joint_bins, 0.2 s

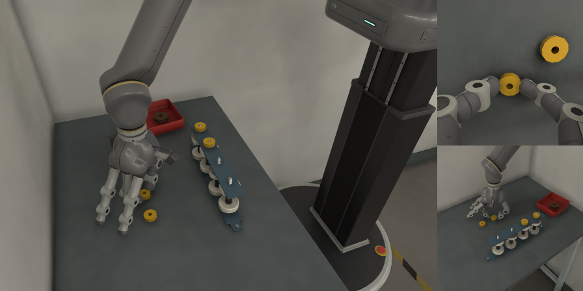R joints -2 74 6 73 -20 39 -43, 687 60 23, 0 0 -100, 71 70 0, 23, tips 0 -25 176, 30 119 162, 0 21 177, -30 119 162. Torso joints 950. Base. Camera 725 641 629, -29 -72 -63, -94 35 2

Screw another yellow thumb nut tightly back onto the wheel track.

128 128 128 128 128 128 128 13 128 129 128 128 123 132 128 127 128 128 123 132 128 128 128 128
